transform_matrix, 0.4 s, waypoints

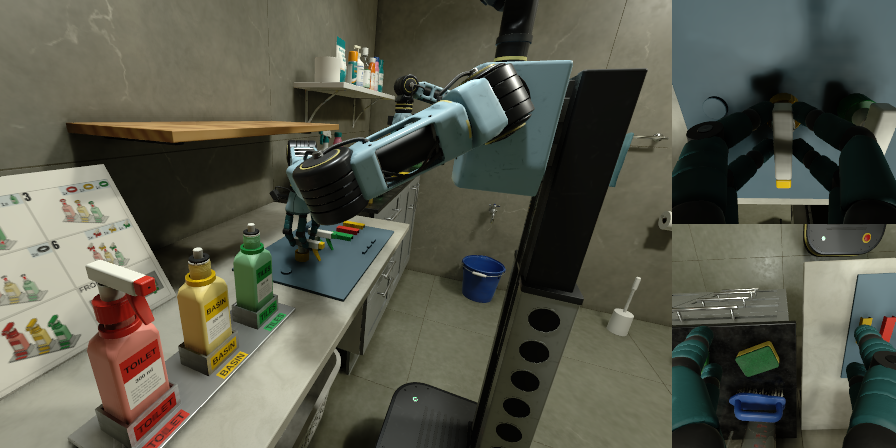R 348 -348 254, 0 0 -100, 0 100 0, 112, tips 19 -66 131, 19 66 131, -19 66 131, -19 -66 131. L 456 160 63, 0 1 -100, 3 -100 -1, 11, tips 19 12 131, 19 -14 131, -19 -14 131, -19 13 131. Base. Camera 70 795 376, 39 -86 -34, -90 -43 4
right matrix: -1.000 0.000 -0.003 0.348 0.000 1.000 0.001 -0.348 0.003 0.001 -1.000 0.254; gripper: 0.112; thumb: 0.019 -0.066 0.131; index: 0.019 0.066 0.131; middle: -0.019 0.066 0.131; ring: -0.019 -0.066 0.131
left matrix: 0.999 0.032 -0.002 0.456 0.032 -0.999 0.005 0.160 -0.002 -0.005 -1.000 0.063; gripper: 0.011; thumb: 0.019 0.012 0.131; index: 0.019 -0.014 0.131; middle: -0.019 -0.014 0.131; ring: -0.019 0.013 0.131
base: 0.000 0.000 0.000

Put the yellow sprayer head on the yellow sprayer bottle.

right matrix: -1.000 0.000 -0.001 0.348 0.000 1.000 0.000 -0.348 0.001 0.000 -1.000 0.254
left matrix: 0.999 0.051 -0.001 0.454 0.051 -0.999 0.005 0.169 0.000 -0.005 -1.000 0.142; gripper: 0.000; thumb: 0.019 0.002 0.126; index: 0.019 0.003 0.124; middle: -0.019 0.000 0.125; ring: -0.019 -0.002 0.124
